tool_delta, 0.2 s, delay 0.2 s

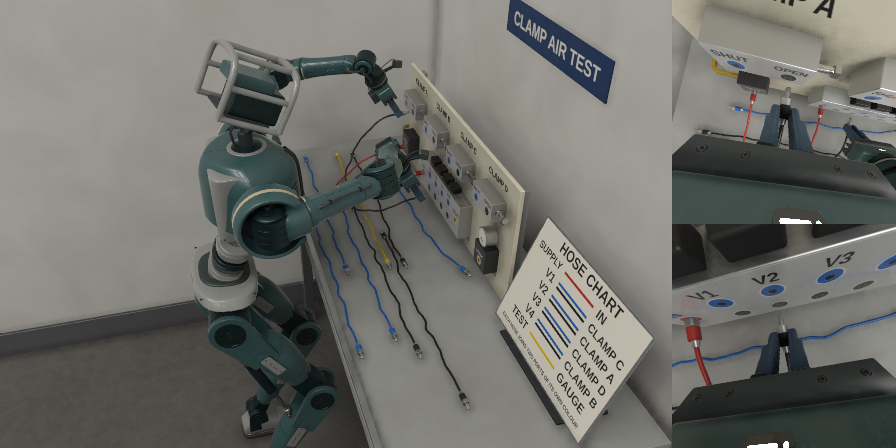R 218 1141 1761, 49 87 12, 23 0 -97, 14. L 163 961 1986, 50 86 11, 22 0 -97, 14. Base. Camera 1228, -2 58 82, 100 4 0

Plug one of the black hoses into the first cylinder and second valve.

R512504510500500500487 L512497511500500500486 B500500500
